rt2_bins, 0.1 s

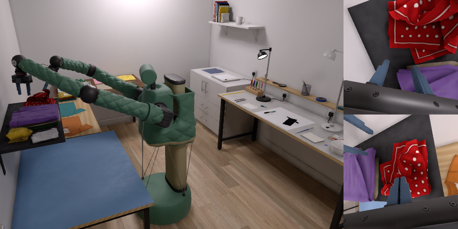R 820 -164 467, 50 36 -79, 10 -93 -36, 2. L 946 -68 477, 6 0 -100, -89 46 -6, 51. Base. Camera 754 1901 1065, -37 -84 -40, -91 41 0

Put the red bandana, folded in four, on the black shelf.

0 128 128 128 128 128 128 243 128 125 126 129 129 117 136 128 128 128
